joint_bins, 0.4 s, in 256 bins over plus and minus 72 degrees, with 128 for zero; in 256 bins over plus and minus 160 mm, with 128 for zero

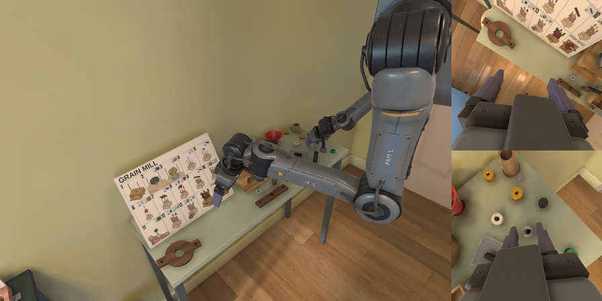R joints -5 36 -46 74 23 -48 83, 352 -417 39, 39 -44 -81, -74 -67 0, 40. L joints -10 -1 4 112 -2 -83 2, 436 270 250, 32 2 -95, 6 -100 0, 94. Torso joints 704. Base. Camera 24 796 908, 48 -65 -59, -84 -53 -9

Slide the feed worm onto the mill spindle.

128 127 128 125 127 130 129 23 128 128 128 128 128 128 128 254 128 128 128 128
